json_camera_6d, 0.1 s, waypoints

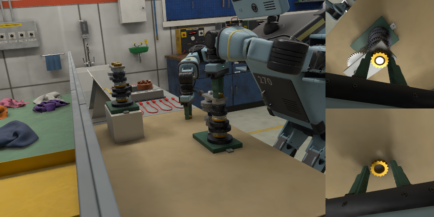R 141 40 1572, 8 96 26, -36 27 -89, 47. L 219 -60 1135, 8 96 26, -58 26 -77, 36. Base. Camera 475, -8 -96 -26
{"right": {"position": [0.141, 0.040, 1.572], "rotation": [0.928, 0.021, -0.371, -0.363, 0.270, -0.892], "gripper": 0.047}, "left": {"position": [0.219, -0.060, 1.135], "rotation": [0.812, 0.087, -0.577, -0.578, 0.259, -0.774], "gripper": 0.036}, "base": [0.000, 0.000, 0.000]}

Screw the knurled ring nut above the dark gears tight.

{"right": {"position": [0.141, 0.040, 1.572], "rotation": [0.928, 0.022, -0.371, -0.363, 0.269, -0.892], "gripper": 0.047}, "left": {"position": [0.219, -0.060, 1.136], "rotation": [0.797, 0.094, -0.597, -0.599, 0.256, -0.759], "gripper": 0.024}, "base": [0.000, 0.000, 0.000]}
